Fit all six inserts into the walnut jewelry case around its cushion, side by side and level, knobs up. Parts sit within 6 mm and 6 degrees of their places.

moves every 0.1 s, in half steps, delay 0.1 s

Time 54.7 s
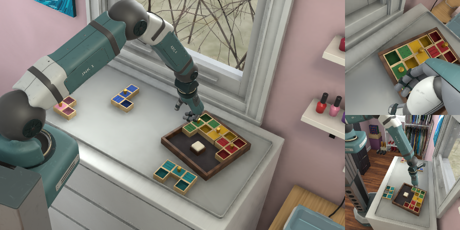C543 R523785556457581539576556468025t515527625i524567626m507566625e481660500

R399500568485540517500
R399500568483540515500
R399500568479542512500
R401500568479542508500
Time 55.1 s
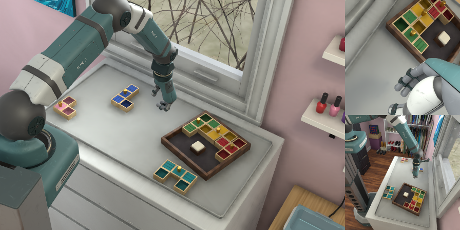C543 R501785571459580544554560441025t515527625i524567626m507566625e470663510

R403500568478540504500
R414508559478534502500
R431516547482528499500
R460518529490518499500
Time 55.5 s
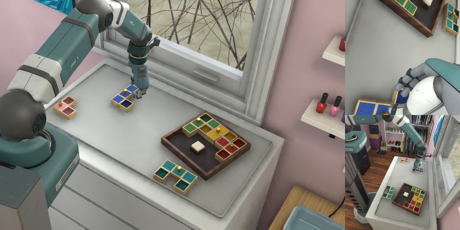C543 R480786585468586541531550419025t515527625i524567626m506566625e458673520

R485514513496508498500
R498508502
hold
hold
